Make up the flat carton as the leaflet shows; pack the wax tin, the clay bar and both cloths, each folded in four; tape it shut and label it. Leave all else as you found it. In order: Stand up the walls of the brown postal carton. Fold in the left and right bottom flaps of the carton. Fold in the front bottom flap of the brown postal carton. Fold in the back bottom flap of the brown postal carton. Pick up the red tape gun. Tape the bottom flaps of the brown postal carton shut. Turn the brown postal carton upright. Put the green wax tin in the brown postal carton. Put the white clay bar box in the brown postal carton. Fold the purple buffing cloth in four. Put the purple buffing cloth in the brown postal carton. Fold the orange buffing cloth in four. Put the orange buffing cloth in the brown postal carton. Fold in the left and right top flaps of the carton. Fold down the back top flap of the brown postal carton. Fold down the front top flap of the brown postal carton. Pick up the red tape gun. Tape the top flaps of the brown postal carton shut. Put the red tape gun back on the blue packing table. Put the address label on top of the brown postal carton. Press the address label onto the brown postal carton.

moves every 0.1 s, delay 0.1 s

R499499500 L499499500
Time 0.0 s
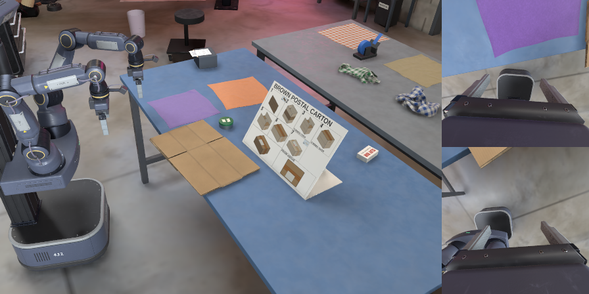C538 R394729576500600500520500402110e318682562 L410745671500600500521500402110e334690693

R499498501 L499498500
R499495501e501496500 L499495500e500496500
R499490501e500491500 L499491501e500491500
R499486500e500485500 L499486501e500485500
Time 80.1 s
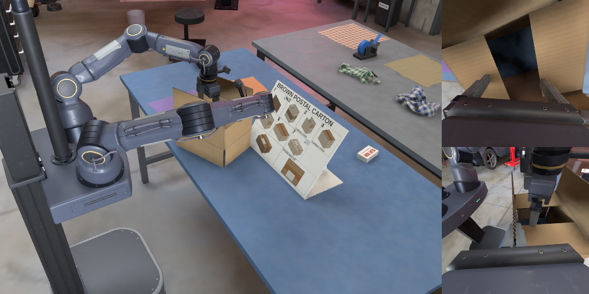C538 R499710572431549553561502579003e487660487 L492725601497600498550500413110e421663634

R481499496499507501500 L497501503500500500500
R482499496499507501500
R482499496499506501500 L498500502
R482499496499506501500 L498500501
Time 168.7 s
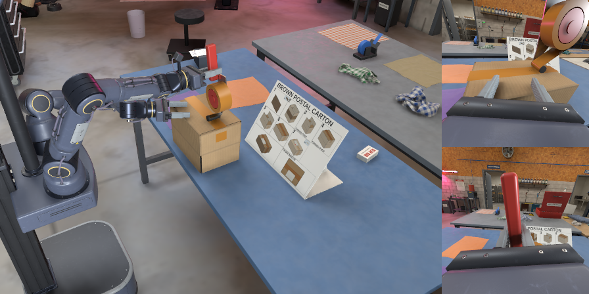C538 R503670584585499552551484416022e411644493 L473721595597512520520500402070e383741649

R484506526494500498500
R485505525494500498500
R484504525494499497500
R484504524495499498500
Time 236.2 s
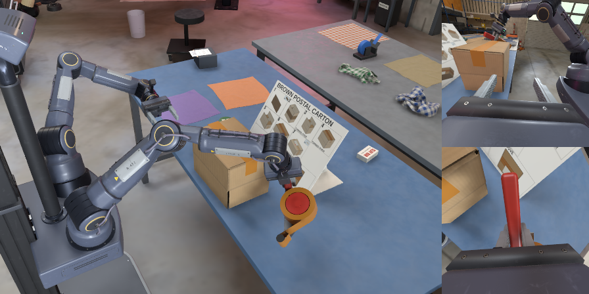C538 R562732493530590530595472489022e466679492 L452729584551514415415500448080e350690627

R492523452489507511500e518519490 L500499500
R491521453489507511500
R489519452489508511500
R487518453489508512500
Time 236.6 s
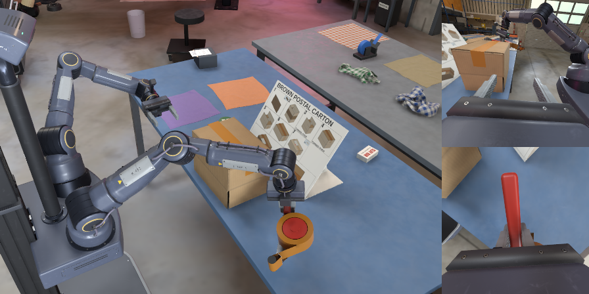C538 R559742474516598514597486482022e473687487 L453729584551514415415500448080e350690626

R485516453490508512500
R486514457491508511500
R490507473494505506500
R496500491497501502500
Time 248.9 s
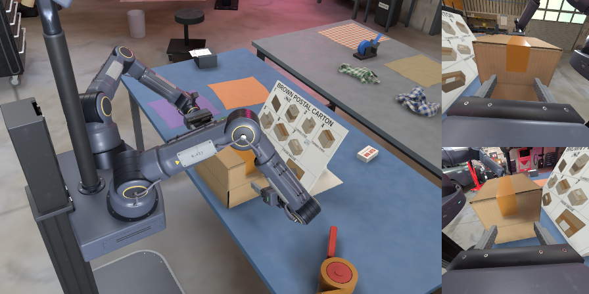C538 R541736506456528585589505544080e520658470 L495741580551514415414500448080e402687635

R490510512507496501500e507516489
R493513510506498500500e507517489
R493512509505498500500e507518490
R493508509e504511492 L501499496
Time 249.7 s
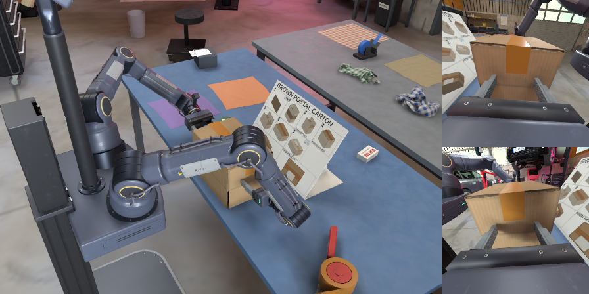C538 R534741516449514585586500552080e523666462 L496741577551514415414500448080e403688635

R496500504 L502499494
R497499503 L501499496
R497499503 L501500496
R496499504 L502499496
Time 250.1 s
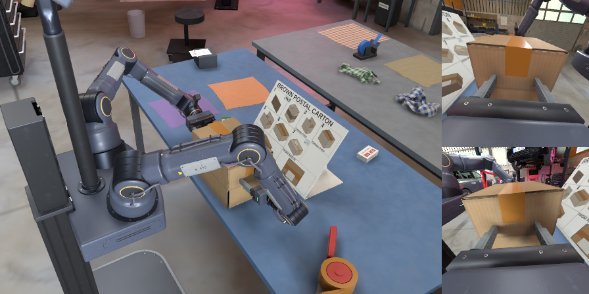C538 R533741518449514585586500551080e523665463 L498741575551514415414500448080e404688635

R496499505 L502499494
hold
L502500494
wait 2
R495495505 L502496494
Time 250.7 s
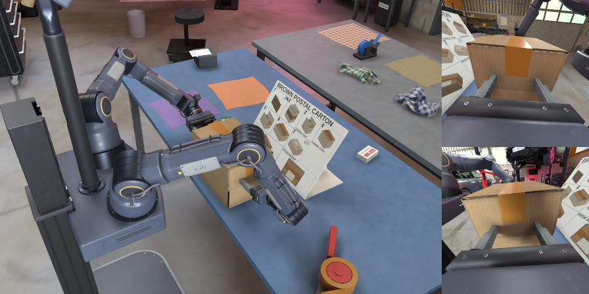C538 R533741518449514585586500551080e523665463 L498741575551514415414500448080e404688635

R495492505 L502492494
R495487505 L502487494
R495486505 L501485494
R495484505499499502500 L501484494499500502500
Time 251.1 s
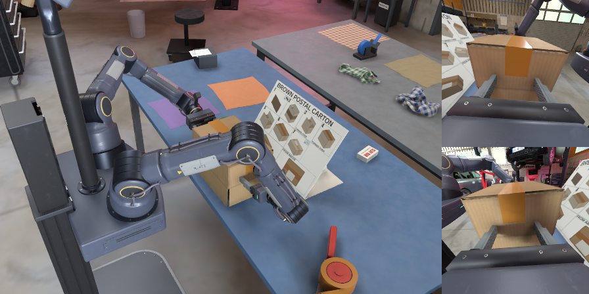C538 R533738518449514585586500551080e522663463 L498738576551514415414500449080e404686635

R495484505498499504500 L502484494498500504500
R495484505497499506500 L502484494496500505500
R495485505496499508500 L502485494495500507500
R495486506495499510500 L501485495494500510500
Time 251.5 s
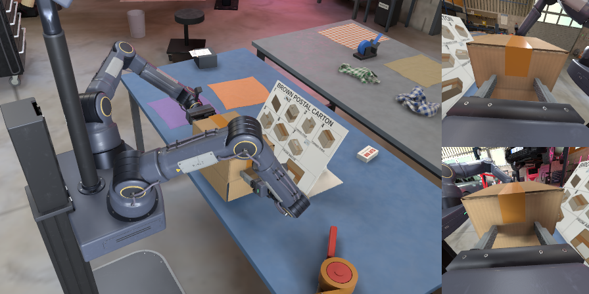C538 R533732518449514585586507551080e520659462 L498732576550514415415493449080e403681634

R495486506494499512500 L501486495493500511500
R494487507493499514500 L501488495491500513500
R494489507492500515500e498496511 L500489496490500514500
R493491508492500515500 L500489497490500514500
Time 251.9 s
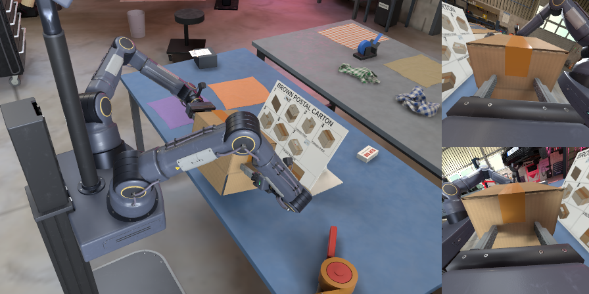C538 R532727518446513583583526549080e519656463 L498728576548513413417473450080e404676633

R493491509492500516500 L500490497490500514500
R493492509492500516500 L500492498490499514500
R493494509492500516500 L499494498491499514500
R493495510492500516500 L499495498491500515500
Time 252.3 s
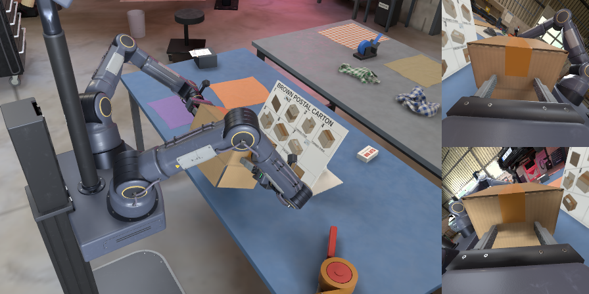C538 R531724520444511582575549544080e518655466 L497725578546510412425451455080e406673632

R492495510492500516500 L499495499490500515500
R492495511492501516500 L499495499490499514500
R491495511492501516500 L498494500490499514500
R492497511492501515500e500501512 L498495500490499514500
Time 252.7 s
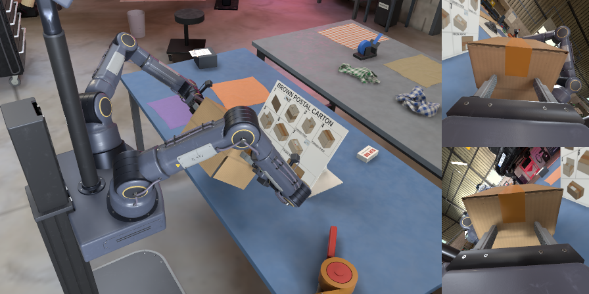C538 R530723522444508582562569536080e518654468 L496723580545507411438431463080e407671631

R492498511492501515500 L498497500490499514500
R492499512492501515500 L498499500490499514500
R491500512492501516500 L498499500490499515500
R491500512492502516500 L498500500491499515500
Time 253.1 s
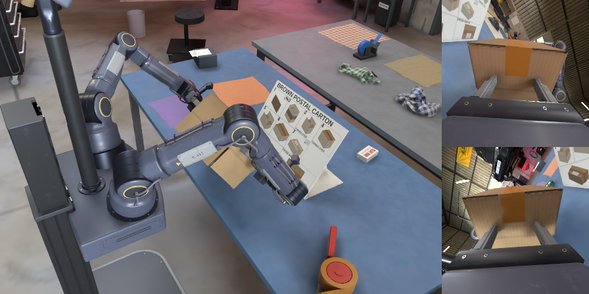C538 R529723525444505583546585527080e518655471 L494723582546503411454415473080e407670631

R491500512492502515500 L498500501491499514500
R491500513492502515500 L497500501491498514500
R491500513492502516500 L497500501491498515500
R490500513492502515500 L497499501491499515500
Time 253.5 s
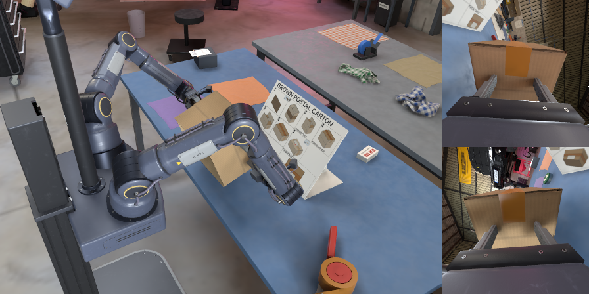C538 R527723528446502584527595515080e518655472 L493723585548501412473405484080e407670631

R490500513492502515500e498499512 L498500502491499515500
R491501513491501515500 L497500502491499515500
R491501513491501515500 L497500501491498515500
R491503512491502515500 L497502501491498515500
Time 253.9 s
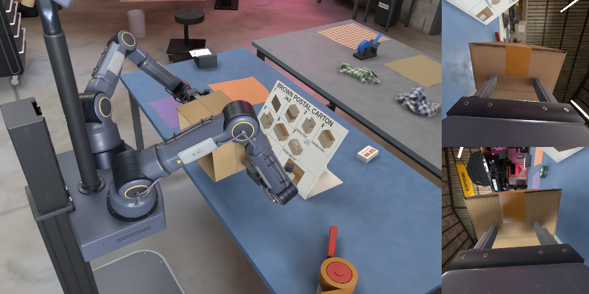C538 R525724531449500586506600503080e518655475 L491724589551500414495400497080e406669631

R490505512491502515500 L497504501491499515500
R491506513491502515500 L498505502492499515500
R491507513491502515500 L498506502492498515500
R491506512491503514500 L498506501492498515500
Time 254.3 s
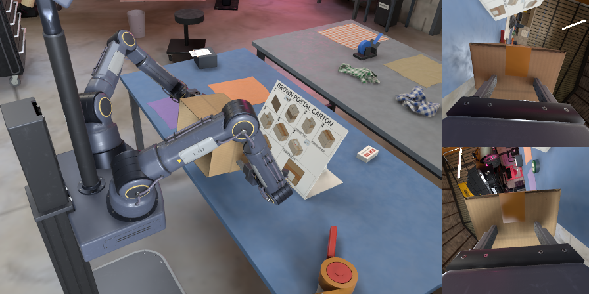C538 R523726534451501587484598491080e517655477 L489726592553501415516402509080e406668631

R491506512490503515500 L497506502492498515500
R491506512491502514500e498501513 L498506501492498515500
R491507512490502515500 L498506502492498515500
R492507512490502514500 L498506501492499515500
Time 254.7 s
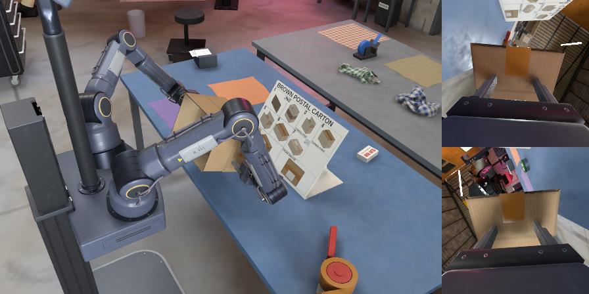C538 R521729537454503589464591479080e517655480 L487729595555503417536409521080e406667630

R492508512490502514500 L498507501492499515500
R492508511490501515500 L499508500492499516500
R492509511490501515500 L499508500492499516500
R492509511490501515500 L499508500492499516500
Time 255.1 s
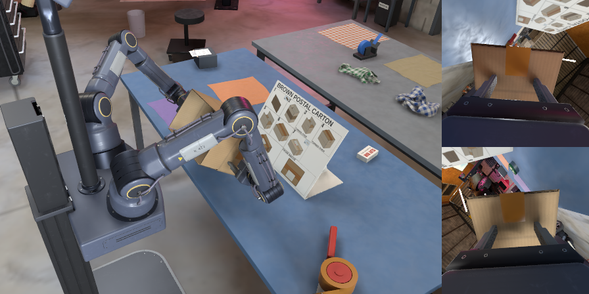C538 R519733540456506589446578468080e517656483 L486733598556505417554422532080e407667630

R492509511490501514500 L499508500493499515500
R492509510490501514500 L499508499493499515500
R492509509490501515500e498504513 L499508499492500515500
R493509509490501515500e498505514 L500509498492500515500
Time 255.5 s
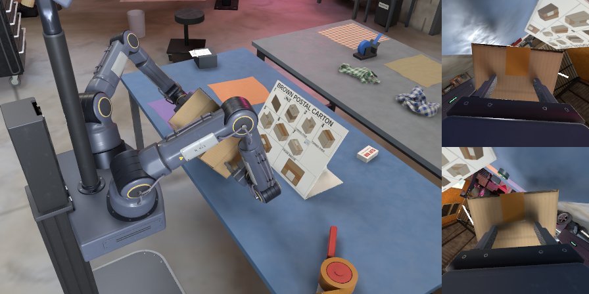C538 R518737542456509589431560460080e517658485 L484737601556509418569440540080e409667630

R494510509490500515500 L500510498492500515500
R494510509491500514500 L500510498492500515500
R494511508491500514500 L501510497492500515500
R494512508491500515500 L501511497492500516500
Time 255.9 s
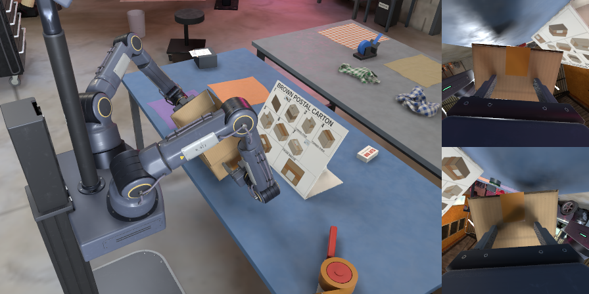C538 R517741544455512588420539454080e517660489 L483741603554512417580461546080e412669630

R494512507491500515500 L501511496492500515500
R494512506491500514500 L501512496492500514500
R495511506492500513500 L502512495492500513500
R496511505494500511500 L502511494494500511500
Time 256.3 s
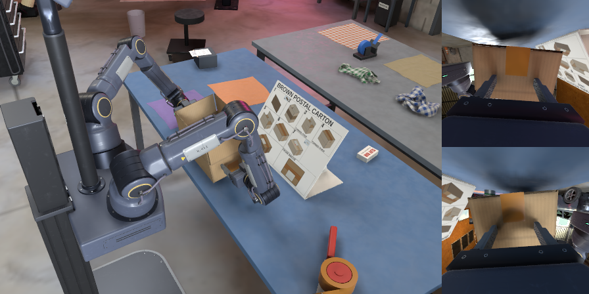C538 R516747545452514587415516451080e518664491 L483747604552514416585484550080e415672630

R496510505495500509500e500512510 L502510494495501509500
R496509505496500507500 L502509494496500507500
R496508505497500505500 L502507494497500505500
R496506504 L503506493
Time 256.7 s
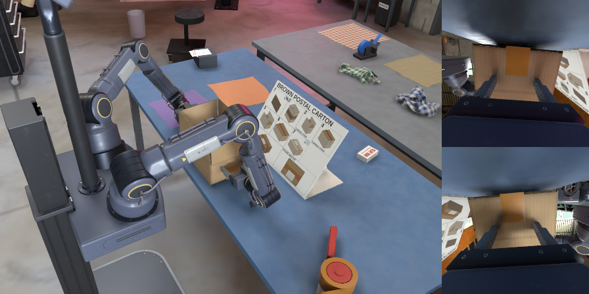C538 R516751546451514586414502450080e518669494 L482751604550514415586498550080e418676630

R496506504 L503505493
R496504505 L503505493
R496504505 L503504494
hold
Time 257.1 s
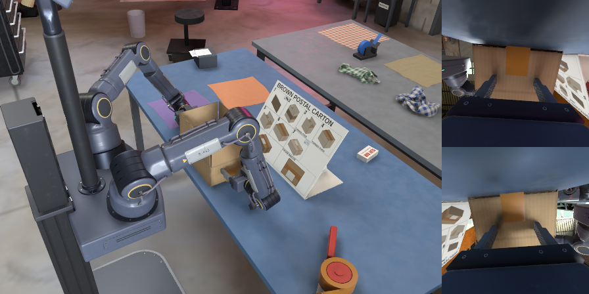C538 R516754545451514586413500450080e519671494 L483754604550515415586500550080e419678630

hold
L502499493
hold
R496500504 L502499494
R498500500 L500498498
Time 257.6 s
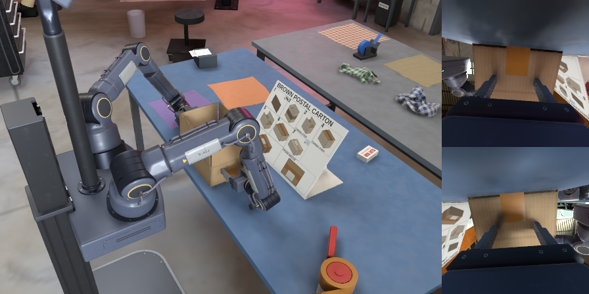C538 R516754545450514586413500450080e519672494 L482754604550515415586500550080e419679630

R501499496 L498497502
R504497491 L495495507
R507493487 L492493511500500500500
R508488484 L490489514
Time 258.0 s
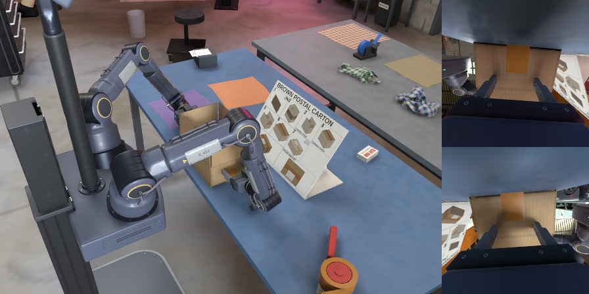C538 R517753544450514586413500450080e520671493 L481753606550514414587500550080e419679630

R509484483 L490485515
R508481482499499499500 L491481516501501499500
R506481482 L493482515503503499500
R504482483498498496500e495483497 L497486514506505499500
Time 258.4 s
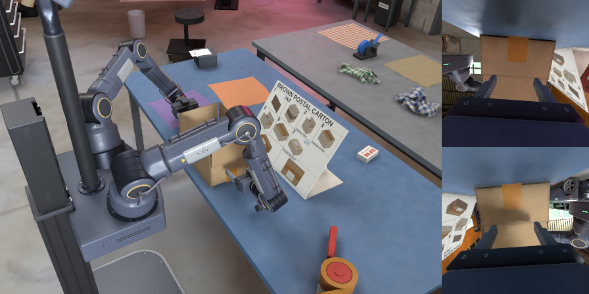C538 R521747537450515585414501449080e520667489 L478747613549515414587499549080e416676630

R502485484497496494500 L501490512508507498500
R499486486496494492500 L504493511510509497500
R497489485495494492500 L505496510512510497500
R497489485495494492500 L506497509512510497500
